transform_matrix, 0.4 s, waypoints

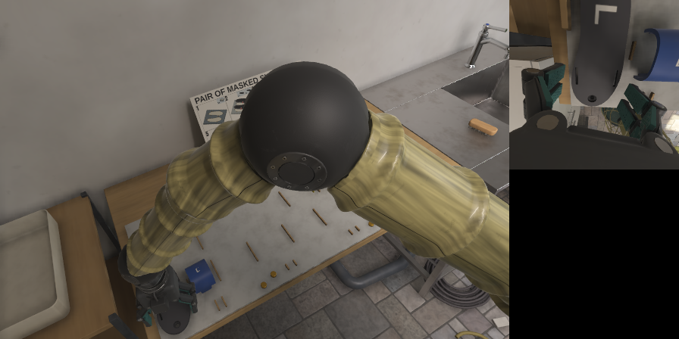R 762 -63 50, 0 0 -100, -77 -64 0, 97. Base. Camera 392 133 853, 33 -62 -71, -91 -41 -7
matrix: 0.638 -0.770 -0.001 0.762 -0.770 -0.638 -0.001 -0.063 0.000 0.001 -1.000 0.050; gripper: 0.097
base: 0.000 0.000 0.000

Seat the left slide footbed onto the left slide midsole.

matrix: 0.638 -0.770 -0.001 0.761 -0.770 -0.638 -0.001 -0.062 0.000 0.001 -1.000 0.031; gripper: 0.077
